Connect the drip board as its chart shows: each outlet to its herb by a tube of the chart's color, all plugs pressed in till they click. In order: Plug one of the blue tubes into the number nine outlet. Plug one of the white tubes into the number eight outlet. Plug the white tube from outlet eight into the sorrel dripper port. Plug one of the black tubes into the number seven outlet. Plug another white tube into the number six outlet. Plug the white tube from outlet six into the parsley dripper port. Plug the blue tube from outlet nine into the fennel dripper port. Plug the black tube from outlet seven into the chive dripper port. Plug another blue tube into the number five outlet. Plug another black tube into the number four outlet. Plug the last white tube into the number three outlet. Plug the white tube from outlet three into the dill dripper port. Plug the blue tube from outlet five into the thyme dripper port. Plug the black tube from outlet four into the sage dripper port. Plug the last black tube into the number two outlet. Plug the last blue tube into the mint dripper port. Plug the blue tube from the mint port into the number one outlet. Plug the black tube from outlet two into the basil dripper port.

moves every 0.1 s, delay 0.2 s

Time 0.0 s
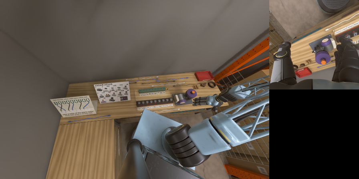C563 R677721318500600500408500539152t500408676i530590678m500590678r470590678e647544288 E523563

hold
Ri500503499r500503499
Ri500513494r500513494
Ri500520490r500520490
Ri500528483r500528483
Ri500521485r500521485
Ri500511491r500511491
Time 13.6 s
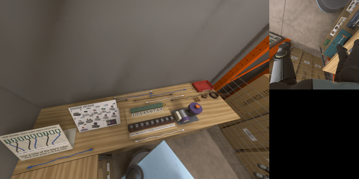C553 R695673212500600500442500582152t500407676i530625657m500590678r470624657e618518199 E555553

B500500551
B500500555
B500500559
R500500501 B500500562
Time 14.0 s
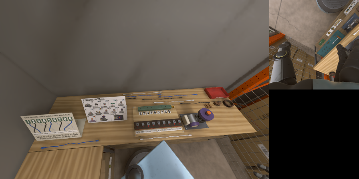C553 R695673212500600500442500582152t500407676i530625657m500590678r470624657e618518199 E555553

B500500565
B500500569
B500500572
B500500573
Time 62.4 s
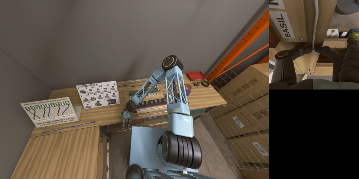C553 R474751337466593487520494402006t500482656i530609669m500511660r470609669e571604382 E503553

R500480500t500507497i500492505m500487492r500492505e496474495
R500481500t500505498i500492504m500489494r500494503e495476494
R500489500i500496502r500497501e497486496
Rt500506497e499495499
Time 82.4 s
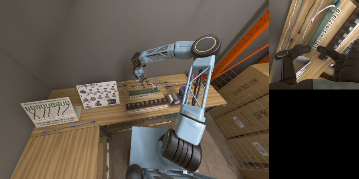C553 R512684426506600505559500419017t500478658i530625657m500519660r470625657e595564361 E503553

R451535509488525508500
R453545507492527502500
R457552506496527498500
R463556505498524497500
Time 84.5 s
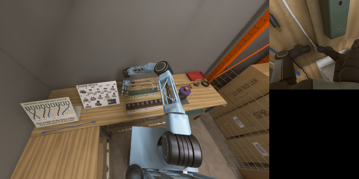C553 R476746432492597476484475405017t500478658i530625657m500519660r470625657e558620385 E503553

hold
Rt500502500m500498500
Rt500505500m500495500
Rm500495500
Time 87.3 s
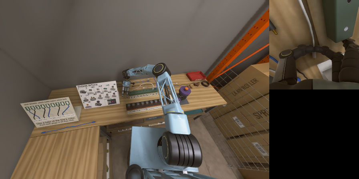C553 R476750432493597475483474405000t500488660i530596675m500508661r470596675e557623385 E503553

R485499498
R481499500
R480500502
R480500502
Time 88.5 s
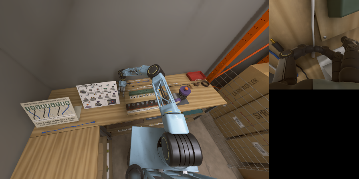C553 R463750432493597475483474405000t500488660i530595676m500508661r470595676e546626385 E503553

R500500500502493504500
R500499499505486508500
R501499499506484510500
R502499500506485509500
R501501500503490506500t500503496i500505498m500495495r500508496
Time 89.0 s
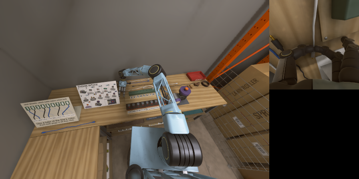C553 R463750432490597478495477403000t500488660i530595676m500508661r470595676e550625385 E503553

Rt500494498i500512494m500506498r500517491
Rt500488499i500522486m500514499r500523487
R500501499501500500500t500486500i500520486m500516500r500517489
Rt500489502i500514489m500511501r500514489
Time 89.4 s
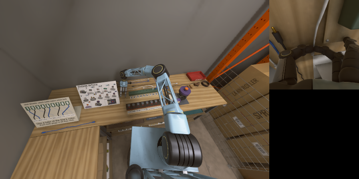C553 R463749432485597480511482402000t500487658i530603672m500508660r470602673e555626385 E503553

Rt500495500i500507494r500505496
Rt500499499m500501500r500504497
Rr500505496
hold
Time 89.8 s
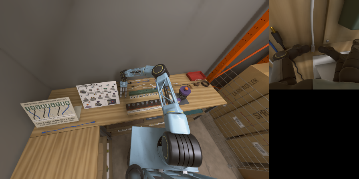C553 R463750432485597481511482402025t500474659i530623658m500523660r470620662e555626385 E503553

Rr500503497
hold
hold
hold
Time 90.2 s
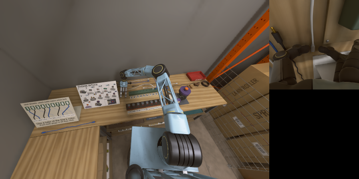C553 R463749432485597481511482402025t500475657i530625657m500523660r470624658e555626385 E503553

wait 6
R501500500502508501500
R502500501504515502500
R503500501504515503500
R502502501503513503500
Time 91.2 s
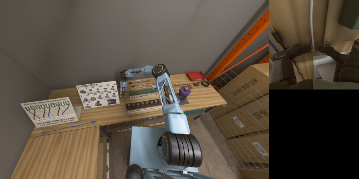C553 R463750432484597483506484402025t500475657i530625657m500523660r470624657e556624385 E503553

R500503501501508502500
R500504500
R501505500500500500500
R501504500t500500501
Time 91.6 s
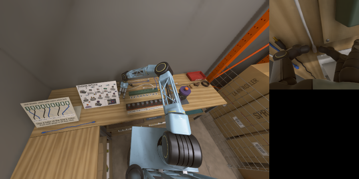C553 R464750433478597491488488401025t500475657i530625657m500523660r470625657e560621385 E503553

hold
hold
Rt500502502m500496500
Rt500503501m500495500
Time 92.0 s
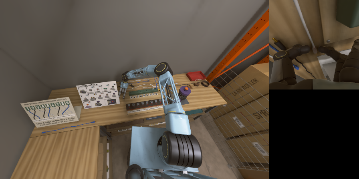C553 R463751433478597491488488401024t500476656i530625657m500523660r470625657e560621385 E503553

R500504499t500503501m500495500
Rt500503501m500495500
Rm500495500
R500503498t500502501m500495500
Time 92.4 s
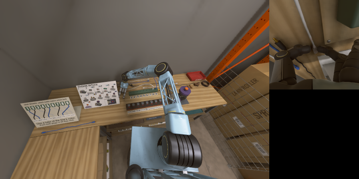C553 R463751433478597491488488401017t500478656i530625657m500518660r470625657e560621385 E503553

Rt500503501m500495500
Rt500503501m500495500
Rt500501500i500499501m500495497r500499501
Rt500506497i500495504m500486491r500494505
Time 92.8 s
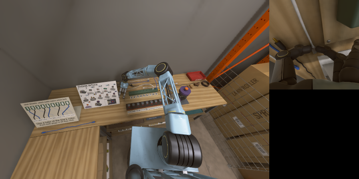C553 R463751433478597491488488401009t500481657i530625657m500513661r470624657e560621385 E503553

Rt500512493i500493506m500478484r500493506
Rt500513493i500493506m500477484r500492506
Rt500514493i500492506m500476484r500492506
Ri500492506r500492506
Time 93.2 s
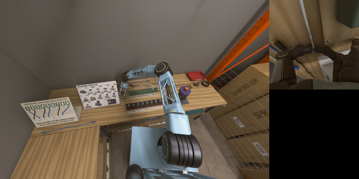C553 R464751433478597491488488401006t500482656i530620661m500511659r470619662e560621385 E503553

Ri500492506r500492505
Rt500514493i500492505r500492505
Ri500492505r500492505
Ri500494504r500492505
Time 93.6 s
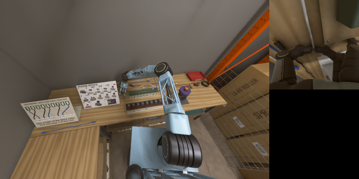C553 R463751433478597491488488401006t500482656i530611668m500511660r470609669e560621385 E503553

Ri500492504r500492505
Ri500494504r500493503
hold
Ri500493504
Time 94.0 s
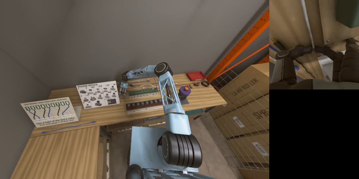C553 R463751433478597490488487402006t500482656i530608670m500511660r470599675e560622385 E503553

R500501500i500496503m500475483r500498501
R501499501
R501494501
R500489500i500500499
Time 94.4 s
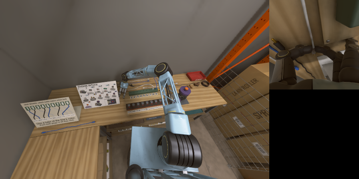C553 R463751433478597490488487402006t500482656i530608670m500511660r470596676e560622385 E503553

R500483500
R500479500t500511495i500502499m500480487r500498501
R500481500t500508497i500502499m500485491r500495502
Rt500505498i500503498m500488493r500497501
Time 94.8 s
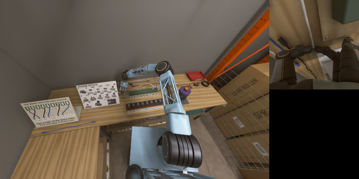C553 R464745433478597491488488401006t500482656i530603674m500511660r470594676e561617385 E503553

R500499499i500503498r500499500
Rr500502499
hold
hold
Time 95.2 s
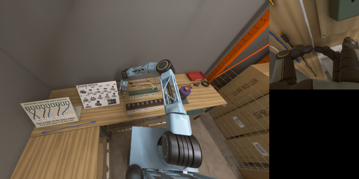C553 R464742433478597491488488401006t500482657i530604673m500511660r470591677e562615385 E503553

R505487500
R512475498501500499500
R522468495505501496500t500507497i500504497m500487492r500502499e515464494
R529468491508502492500t500506497m500488492e512452490
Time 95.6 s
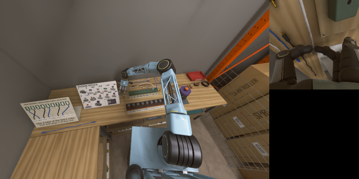C553 R465739433478597491488488401006t500482657i530604673m500511660r470593677e563613384 E503553

R532471489510502489500t500507497m500487492
R532477488512502488500t500508496m500485490
R531482488513501487500t500510495m500481488
R532484488515502485500t500512494m500479486
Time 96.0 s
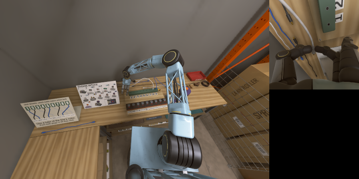C553 R478726429490599505485503401006t500482657i530602674m500511660r470594676e567593380 E503553

R533483487517503483500t500514493m500477484
R533483486518503482500t500514492m500476482e458457478
R534483486518503481500t500516491m500474481e459468481
R535485486519503480500e459479484
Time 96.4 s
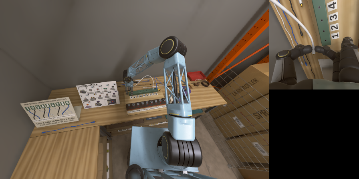C553 R493719425512595528486530406006t500482657i530602674m500511660r470595676e556569371 E503553

R535487486519502480500
R534488486519500478500
R535490487517499476500
R536492487515497475500
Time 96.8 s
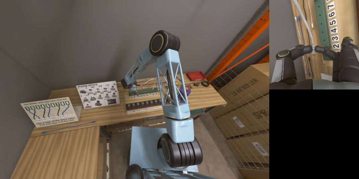C553 R509712419536577552495557418005t500483657i530602674m500511661r470595676e541558364 E503553

R537493486513496474500
R539495485511497472500
R542496484509497470500
R546498483505497469500
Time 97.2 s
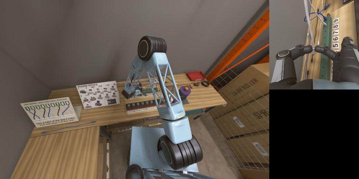C553 R525708414555548568523570432005t500483657i530602674m500511661r470595676e525563364 E503553

R551499481501497469500
R556501479495497471500
R559502479488496475500
R561503478484497478500
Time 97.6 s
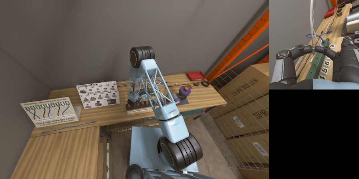C553 R546706406565518574555555438005t500483657i530602674m500511661r470595676e513577367 E503553

R562503477484498480500
R560506478485498483500
R558508479487498485500
R549515482490499489500e510530513
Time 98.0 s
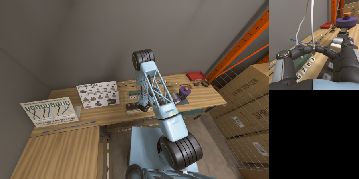C553 R573707397566514574572520433005t500483657i530602674m500511661r470595676e516584371 E503553

R533525488494499493500
R517530494497500497500
R508527498t500514493m500475483r500499501
R502518499t500511494i500505497m500479486
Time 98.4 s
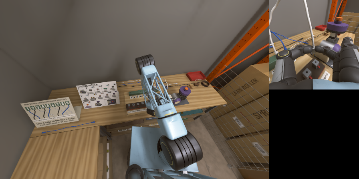C553 R591716390566514574575500434005t500483657i530602674m500511661r470595676e521597377 E503553

R499508499t500508496i500504497m500483490r500497502
R499502500t500507497i500504497m500486492r500498501
Ri500504497r500499500
Rr500501499
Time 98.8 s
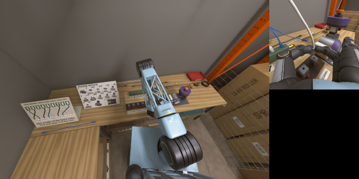C553 R592722390566514574575500433005t500483657i530603674m500512661r470593677e522607379 E503553

hold
hold
R502505498503501503500
R503510496505501505500
R502510498504501504500
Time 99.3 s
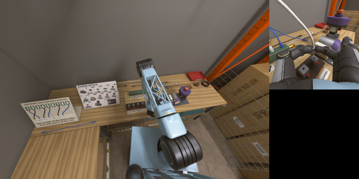C553 R592722390566514574574500433006t500483657i530601675m500512661r470594677e522606379 E503553

R501507500i500507496m500486491r500501500
R501504500
R501503500
R501503500
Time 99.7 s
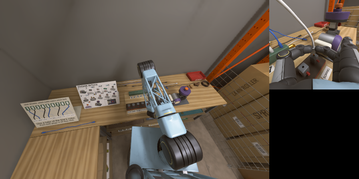C553 R593726389566514573573507432006t500483657i530602674m500512661r470594676e524611380 E503553

R500503500
R500503500
Rt500508496m500485491
Rt500509495m500482489
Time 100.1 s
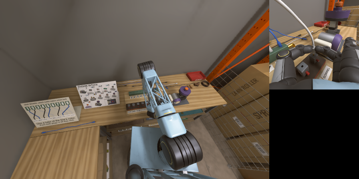C553 R593727389566514573573507432006t500483658i530607671m500511661r470595676e524612381 E503553

Rt500511494m500480487
Rt500513492m500477484
R499503500t500515491m500474482
R499505500m500473481
R499507500
R499507500
